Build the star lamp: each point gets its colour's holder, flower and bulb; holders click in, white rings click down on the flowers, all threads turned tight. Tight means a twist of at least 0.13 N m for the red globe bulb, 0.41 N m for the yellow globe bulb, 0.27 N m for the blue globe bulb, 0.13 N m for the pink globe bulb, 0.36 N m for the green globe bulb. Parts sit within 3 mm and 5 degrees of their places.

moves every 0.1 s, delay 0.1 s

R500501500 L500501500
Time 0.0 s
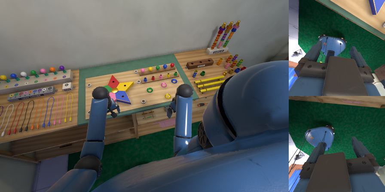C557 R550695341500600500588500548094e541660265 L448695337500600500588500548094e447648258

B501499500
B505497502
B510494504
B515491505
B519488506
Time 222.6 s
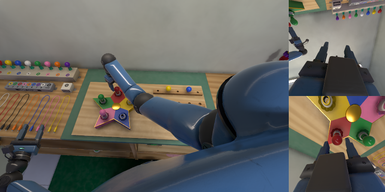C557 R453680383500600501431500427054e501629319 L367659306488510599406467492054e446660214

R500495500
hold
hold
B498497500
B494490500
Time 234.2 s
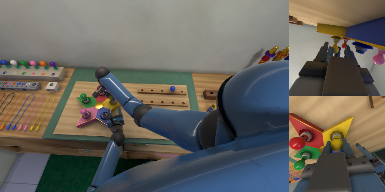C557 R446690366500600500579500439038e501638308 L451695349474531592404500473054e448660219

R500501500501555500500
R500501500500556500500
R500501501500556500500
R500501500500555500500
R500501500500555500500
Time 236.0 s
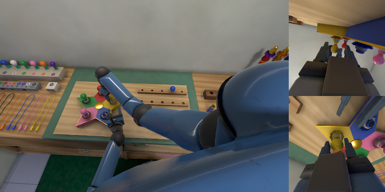C557 R446690367500600500440500420048e500637309 L451695349474531592404500473054e448660219

R501496499500455500500
R501497499500447500500
R500500500500445500500
R500501500500445500500
R500501500500445500500
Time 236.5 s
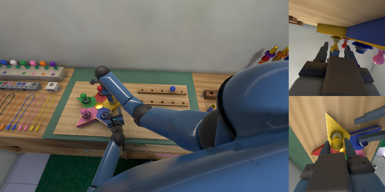C557 R446689367500600500523500403048e500638308 L451695349474531592404500473054e448660219

R500501500500445500500
R500501500500444500500
R500501500500444500500
R500501500500445500500
R500501500500445500500
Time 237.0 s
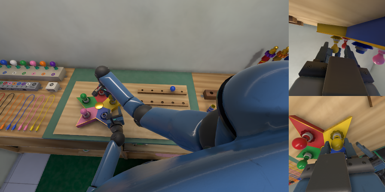C557 R446689367500600500596500473048e501638308 L451695349474531592404500473054e448660219

R500501500500445500500
R500501500500444500500
R500501500500444500500
R500501500500445500500
R500500500500445500500
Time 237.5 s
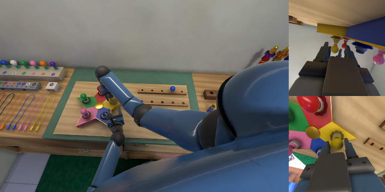C557 R446689367500600500570500571048e501638308 L451695349474531592404500473054e448660219

R500500499500445500500
R500501499500445500500
R500501500500445500500
R500501500501444500500
R500501500501444500500
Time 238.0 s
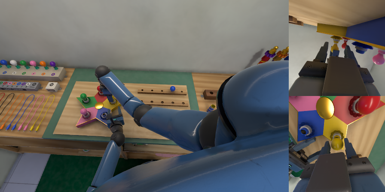C557 R446689367500600500472500596048e501638308 L451695349474531592404500473054e448660219

R500501500500445500500
R500501500500445500500
R500501500500444500500
R500501500500444500500
R500501500500445500500
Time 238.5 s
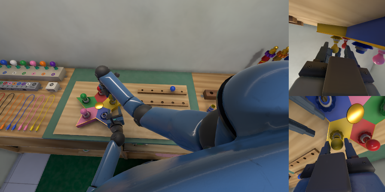C557 R446689367500600500403500522048e500637309 L451695349474531592404500473054e448660219

R500501499500445500500
R500501499500449500500
R501501500500468500500
R501501500500489500500
R500501500
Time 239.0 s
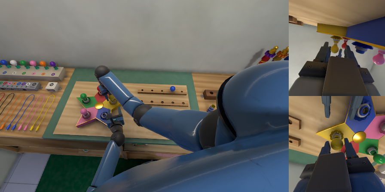C557 R446689367500600500417500444048e500637309 L451695349474531592404500473054e448660219

hold
R500501500500500500480
hold
hold
hold
hold
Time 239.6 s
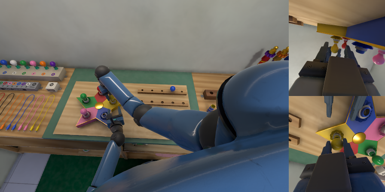C557 R446689367500600500417500444037e500637309 L451695349474531592404500473054e448660219

hold
R500501500500504500500
R500501500500524500500
R500501500500545500500
R500501500500554500500
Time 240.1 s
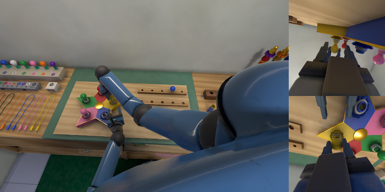C557 R446689366500600499403500477037e500637309 L451695349474531592404500473054e448660219

R500501500500555500500
R500501500500555500500
R500501500500555500500
R500501500500556500500
R500501500500556500500
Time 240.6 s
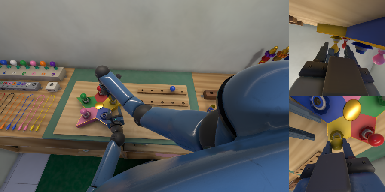C557 R446689366500600499432500574037e501638309 L451695349474531592404500473054e448660219

R500501500500555500500
R500501500500555500500
R500501500500555500500
R500501500500556500500
R500501500500556500500
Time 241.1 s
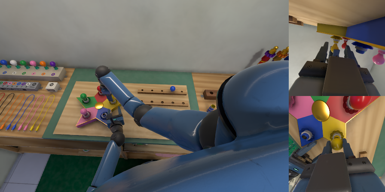C557 R446689366500600500531501595037e501638308 L451695349474531592404500473054e448660219

R500501500500556500500
R500501500500555500500
R500501500500555500500
R500501500500556500500
R500501500500556500500
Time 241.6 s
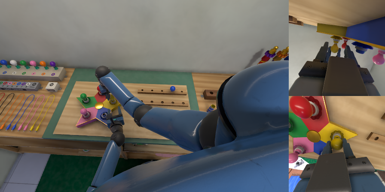C557 R446689367500600500598500519037e501638308 L451695349474531592404500473054e448660219

R500501500500555500500
R500501500500555500500
R500501500500556500500
R500501500500555500500
R500501500500555500500
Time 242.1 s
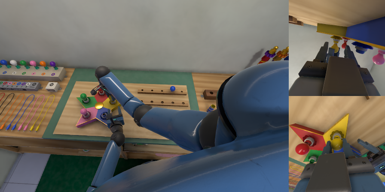C557 R446689367500600500564500424037e501638308 L451695349474531592404500473054e448660219

R500501500500556500500
R500501500500556500500
R500501500500555500500
R500501500500555500500
R500501500500552500500
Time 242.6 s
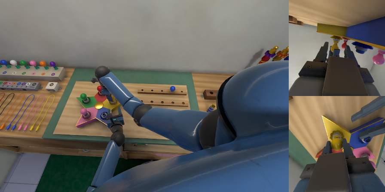C557 R446689367500600500465500406037e500638308 L451695349474531592404500473054e448660219

R500501500500532500500
R500501500500511500500
hold
hold
R500501500500500500510
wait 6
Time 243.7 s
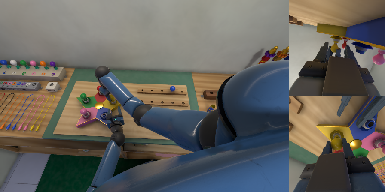C557 R446690367500600500440500420037e500638309 L451695349474531592404500473054e448660219

hold
R500501500500496500500
R500501500500477500500
R500501500500456500500
R500501500500446500500
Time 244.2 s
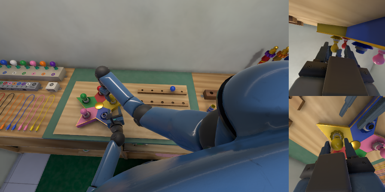C557 R446690367500600500461500408047e500637309 L451695349474531592404500473054e448660219

R500501500500444500500
R500501499500445500500
R500501499500445500500
R500500500500445500500
R500500500500445500500
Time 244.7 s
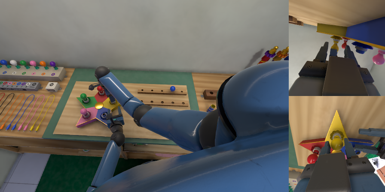C557 R446690366501600500561500421047e500638308 L451695349474531592404500473054e448660219

R500501500500445500500
R500501500500445500500
R500501500500445500500
R500501500500445500500
R500501500500444500500
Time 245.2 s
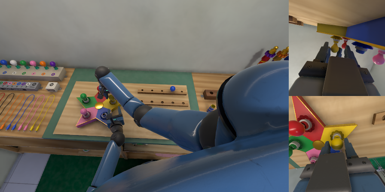C557 R446689366500600501599500515047e501638308 L451695349474531592404500473054e448660219

R500501500500444500500
R500501500500445500500
R500501500500445500500
R500501500500445500500
R500501500500445500500
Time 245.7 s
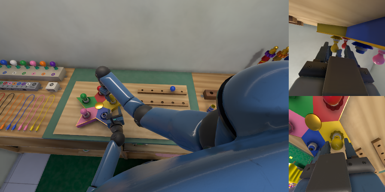C557 R446689367499600500535500594047e501638308 L451695349474531592404500473054e448660219

R500501500500445500500
R500501500500444500500
R500501500500444500500
R500501499500445500500 L499501503
R500501499501445500500 L496502516
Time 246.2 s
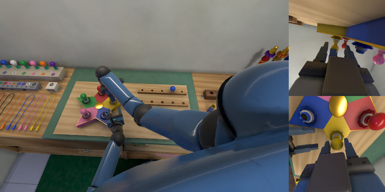C557 R446690367500600499435500576047e501638309 L451695349474531592404500473054e448660220

R500501500501445500500 L492502530
R500501501500445500500 L491502536
R500501501500444500500 L490504535
R500501500500444500500 L493504526
R500501499500449500500 L496504517
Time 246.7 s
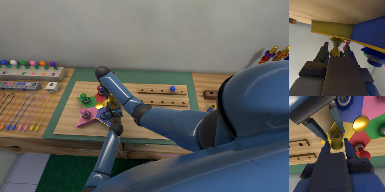C557 R446690366500600500402500481047e500638308 L446696365474531592404500473054e450657236

R500500499500468500500 L498503508
hold
hold
R500501500500500500500
hold
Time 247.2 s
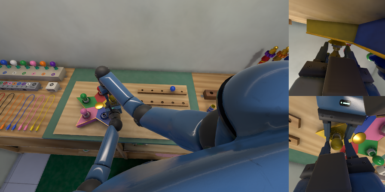C557 R446689366500600500417500445047e500638308 L445697368474531592404500473054e450656239

hold
hold
hold
L501501500
hold
hold
hold
R500501500500500500481 L500501500500500500469
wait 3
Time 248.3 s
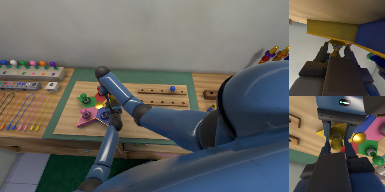C557 R446689367500600500417500445038e500637308 L446697368474531592404500473044e450656239

hold
hold
R500504500 L500505499
R501509499 L500512499
R501512499500503500500 L500517499
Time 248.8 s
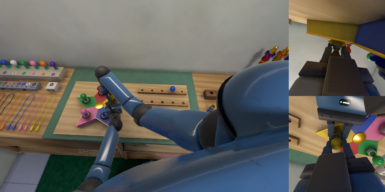C557 R446690367500600500417500445037e500637309 L445697369474530592404500473032e450656240

R500515500499507500500 L500520499
R500516500498515499500 L500522499
R500516500498526500500
R500516500498532500500
R500516500498534500500
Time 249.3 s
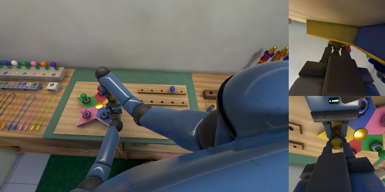C557 R445690368500600501404500472037e500637311 L445697370474527593404500473032e450656242

R500516500498535500500
R500515500498536499500
R500515500499529499500
R500515500499515499500
hold
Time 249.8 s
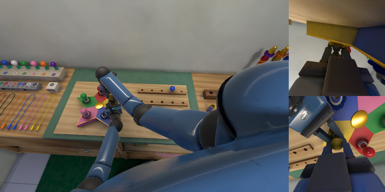C557 R445690368500600501403499525037e500638310 L445698370474527593404500473032e450656242

hold
R500508500498502500540 L500511500496501499522
R500502500498502500540 L500505500
R500501500499502499540 L500503500
R500501499500501499540 L500503500498500499500
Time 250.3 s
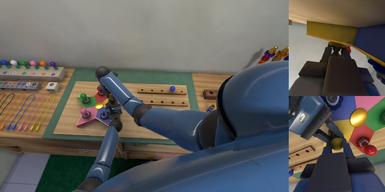C557 R446690366500600500404500527037e501638308 L446697368475529592403500474041e450656238

R500500499500501500540 L501504499
R500500500500501500532
R501501501
R501500501 L502503499499500500500
R500493500 L504502491
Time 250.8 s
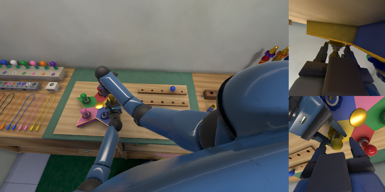C557 R446689366500600500404500528078e501638308 L446697368475530592404500473054e450656239

R501485500 L506500481
R509479502 L508500473
R520477504 L509500469
R535481508500501500500 L509500468
R549488513 L509498470
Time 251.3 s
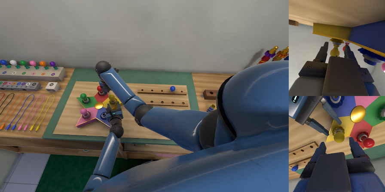C557 R452679368500600500404500528078e505640309 L449697355475531592404500473054e449659224

R557494515501501501500 L504490483503500499500
R560497516502501501500 L498481496505499499500
R560500517503501501500 L489473499506497499500
R560502517503501501500 L481467496508496499500
R560504516503501500500 L470465490509494499500
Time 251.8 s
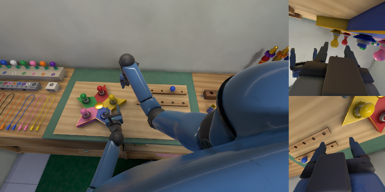C557 R484676377497600504405496530078e521647307 L447686349473524593404504471054e447660216

R560504515502502499500 L459465484508492499500
R561506515500502499500 L453469480507490499500
R561508515498501498500 L449473478507489500500
R560511514496501498500 L447478476506488500500
R559512514495502498500 L445481473504487500500
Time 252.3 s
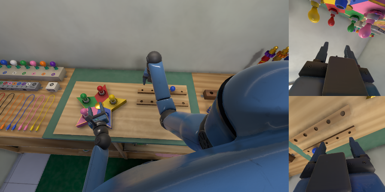C557 R518678385499600504405498532078e534648310 L423668339458512590411510456054e447659205

R559514515 L444484470504485501500
R557517514499501499500 L443486468504485501500
R548520512 L442489465503484501500
R537521510501501500500 L441490463502483500500
R522520506 L442492461502483500500
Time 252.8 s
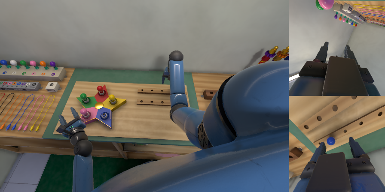C557 R548687392499600499406500535078e544645315 L392660321435506575426513435054e450659199

R511517503 L443494458502483501500
R504510502500501499500 L444495457501483501500
L446496455501483501500
L448497454501483501500
L449497454501483500500
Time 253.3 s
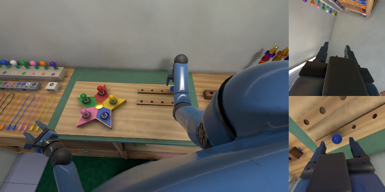C557 R553693394500600499407500536078e546645315 L361655298415503552449514415054e455659201

L452498454501483500500
L454500454500483501500
L455501453500484501500
L457501454500485500500
L459501455500485500500
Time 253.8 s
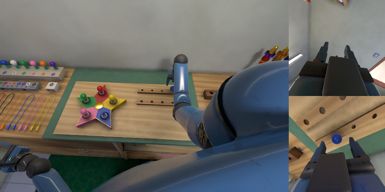C557 R553693394500600499407500536078e546645315 L335654272403502525476515404054e454659208

L462502458500486500500
L468502463500489500500
L474502470500491500500
L481502479500493500500
L488501487500496500500
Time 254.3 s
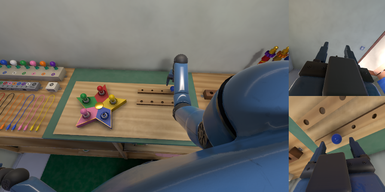C557 R553693394500600499407500536078e546645315 L318654252400502504496515401054e447660213

L494501494500498500500
hold
L500502500
hold
R500503499500500500460
R500516499501500500460
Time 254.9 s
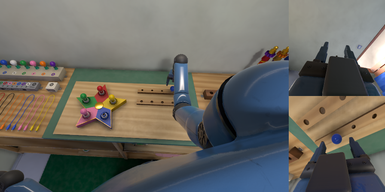C557 R553693394500600499407500536078e546645315 L316654250400502501499515401054e446660214

R500528499501500500460
R500525499500500500460
R500515500
R500507500
hold
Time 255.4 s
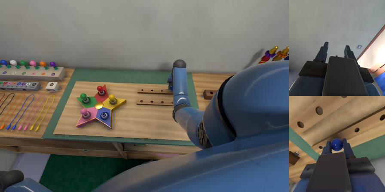C557 R553702393500600500407500536037e546645314 L316654250400502501499515401054e446660214

hold
hold
R500503499500500500491
hold
hold
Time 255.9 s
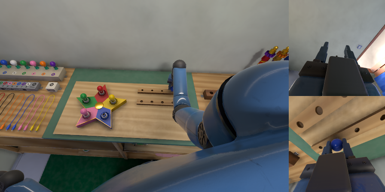C557 R553702393500600501407500536037e546646313 L316654250400502501499515401054e446660214

R500495500 L507504504500501499500
R500486500500499500500 L514507509499503498500
R499475499500496500500 L520510513499504498500
R495467497500494500500 L525512516499505498500
R483463492500492500500 L532516521499507497500
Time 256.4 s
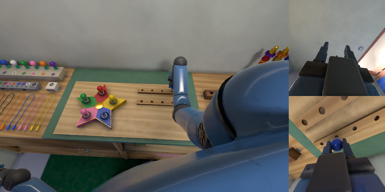C557 R551692393500600501405500531037e545646313 L324658255400505507494514401054e451660210

R469465486500490500500 L537519526498509496500
R457476480501488500500 L540521528498510496500
R449489477503488501500 L540521529498511496500
R444498475504487501500 L542521531497512495500
R443501475504486501500 L544521532497512496500
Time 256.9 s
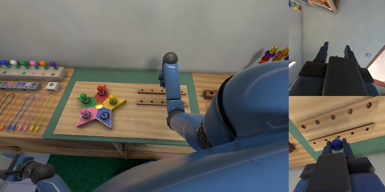C557 R528680382500600506400499509037e537651304 L346668271404514525476511403054e460658200

R444501475503486501500 L546520533497513496500
R444501474502485501500 L548520534496515496500
R444502474502485501500 L550520535496516497500
R445502475501485501500 L552520536496516497500
R444502474500484501500 L554519536496517498500
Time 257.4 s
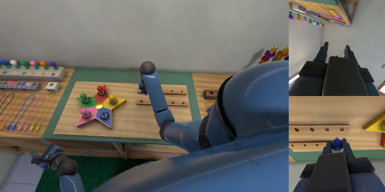C557 R497680368497599510402499481037e528654295 L374679289415522548452506413054e458656190

R444501474499484500500 L556518536497518498500
R445501474499485500500 L559518535497519498500
R444501474499485500500 L561518534497519499500
R445501474498486500500 L562517532497518499500
R445501474497486499500 L563516531497518499500
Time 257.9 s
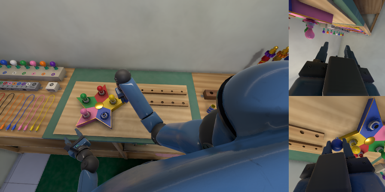C557 R466680353495600507412499453037e517652293 L406687308436527572426503433054e448656187

R445501474496487497500 L564515529497518500500
R446501474496488497500 L563514527498517500500
R453502477497488498500 L555513522498515500500
R463504482498489499500 L545511517499512500500
R477508489499491499500 L533508511499509500500
